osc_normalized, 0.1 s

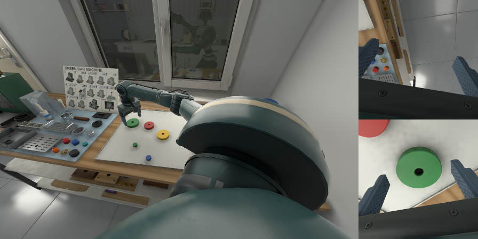R 593 -412 56, 13 -2 -99, 11 99 -1, 91. L 480 31 352, 0 0 -100, 0 100 0, 110. Base. Head -60 40. Camera 72 -74 517, 38 -66 -64, -87 -50 0

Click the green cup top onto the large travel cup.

[0.024, -0.003, -0.031, 0.000, 0.000, 0.000, -0.66, 0.000, 0.000, 0.000, 0.000, 0.000, 0.000, -1.00, 0.000, 0.000, 0.000, 0.000, 0.000]
